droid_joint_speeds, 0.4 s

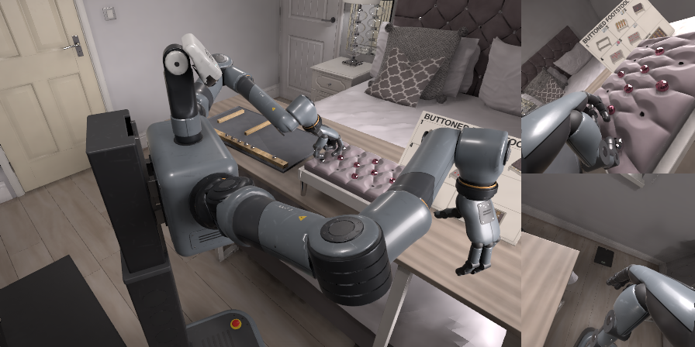R joints 102 100 -90 111 101 -96 120, 514 -393 244, 2 45 -89, 0 -89 -45, 96, tips 17 -13 122, 29 102 125, 6 107 124, -18 107 121. L joints 89 78 -90 135 55 -70 91, 531 133 150, 0 0 -100, -100 -8 0, 15, tips 17 -25 108, 26 -68 109, 6 -44 75, -13 -40 67. Torso joints 622. Base. Camera -56 -713 767, 31 77 -56, 92 -38 -2

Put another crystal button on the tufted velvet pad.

[0.01, 0.00, 0.00, 0.00, 0.00, -0.01, 0.00, 0.00, 0.000, 0.000, 0.000, 0.000, 0.000, 0.000, 0.000, 0.000, 0.000, 0.000, 0.000, 0.000, 0.03, 0.54, 0.08, 0.15, 0.22, 0.09, -0.29, 0.84, 0.000, -0.001, -0.003, 0.000, 0.000, 0.000, 0.000, 0.000, 0.000, 0.000, 0.000, 0.000, -0.003, 0.000, 0.000, 0.000]
